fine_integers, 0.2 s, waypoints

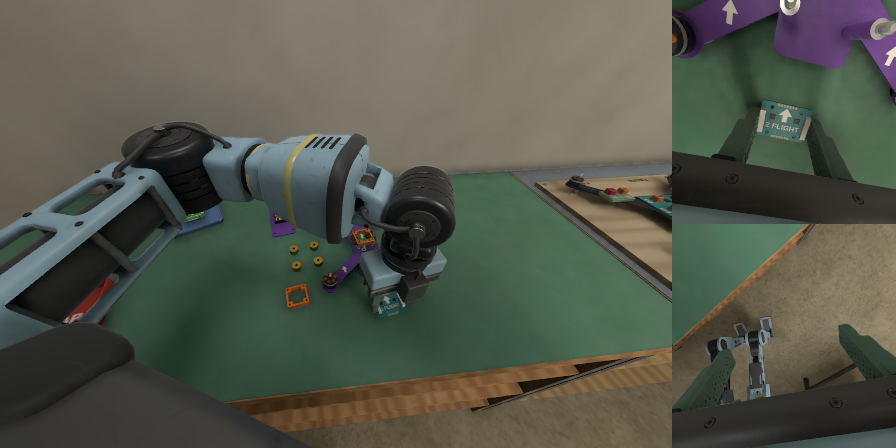R 365 -339 206, 0 0 -100, 0 -100 0, 110. L 431 1 14, -1 0 -100, 58 -82 0, 50. Base. Head 19 44. Camera 218 27 381, 68 24 -69, 33 -95 0
36538,-33901,20575,31414,5,5,11000,43074,109,1376,-29927,-9482,149,4976,0,0,0,3317,7606

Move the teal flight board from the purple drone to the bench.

36544,-33902,20576,31414,6,6,11000,43076,105,1377,-29925,-9481,154,6076,-8,3,1,3311,7606
